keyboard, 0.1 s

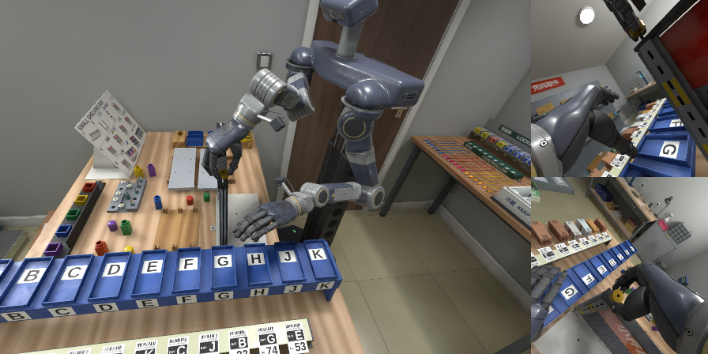R -69 408 533, -2 100 0, -87 -2 -49, 19, tips 15 28 124, 24 62 126, 6 63 125, -9 40 58, -20 38 56. L 7 539 444, -62 63 -46, 45 77 44, 96, tips 15 12 123, 21 -106 124, 4 -106 125, -13 -107 122, -28 -104 102. Base. Camera 1610, 6 61 79, 100 -10 0

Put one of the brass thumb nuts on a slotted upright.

R> f1 x15
